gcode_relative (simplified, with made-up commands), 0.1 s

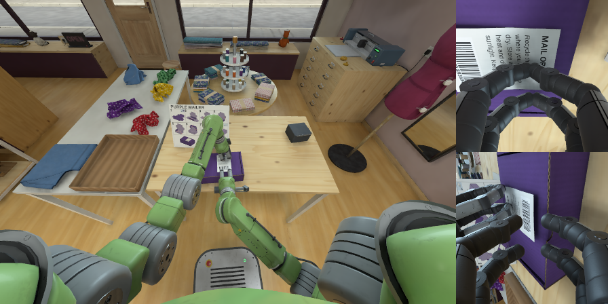R 464 -19 117, 82 1 -57, -57 0 -82, 18, tips 18 -17 146, 18 17 147, -18 17 146, -18 -17 146. L 600 -34 93, 1 -24 -97, 100 0 1, 0, tips 18 2 145, 18 -7 145, -18 -3 145, -18 6 145. Base. Camera 105 -6 780, 61 -4 -79, -7 -100 0

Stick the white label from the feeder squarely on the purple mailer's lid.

T1 G91 G1 X-0.3 Y-0.2 Z0.2 A0.0 B0.0 C0.0 S17.9
T2 G91 G1 X0.0 Y0.0 Z0.0 A0.0 B0.0 C0.0 S0.3
